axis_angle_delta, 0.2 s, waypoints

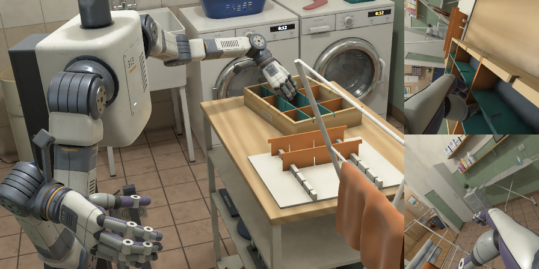R 290 -527 349, 89 36 -27, 38 -92 4, 96, tips 15 -12 123, 21 106 124, 4 106 125, -13 107 122, -28 104 102. L 458 677 46, 46 23 -86, -37 93 6, 0, tips 16 -40 124, 21 -55 125, 4 -53 125, -12 -50 122, -28 -51 109. Base. Camera 536 -1231 851, -19 88 -44, 98 17 -8

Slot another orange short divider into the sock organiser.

right position: 0.0 0.0 0.0
left position: 0.0 0.0 -0.1; rotation: -0.34 0.93 0.12 0.2; gripper: 0.0; thumb: 0.0 0.1 0.0; index: 0.0 -0.1 0.0; middle: 0.0 -0.1 0.0; ring: 0.0 -0.1 0.0; little: 0.0 -0.1 0.0
base: 0.0 0.0 0.0
